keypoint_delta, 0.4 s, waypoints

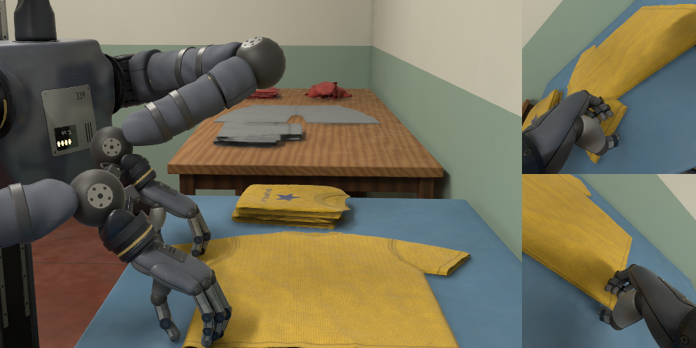R -95 423 859, 5 100 0, 100 -5 -2, 31, tips 16 26 123, 21 71 124, 4 73 125, -12 71 122, -27 73 110. L -145 423 1154, 5 100 0, -100 5 3, 31, tips 16 -26 123, 21 -71 125, 4 -73 125, -12 -71 122, -28 -74 109. Base. Camera 438, 0 23 97, 100 0 0

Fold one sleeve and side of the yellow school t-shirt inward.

R504501500532498499469501500t503533489i500480495m500485496r500492500l500491500 L504500500531499500470502502t502470491i499519495m500514497r500509500l500509500
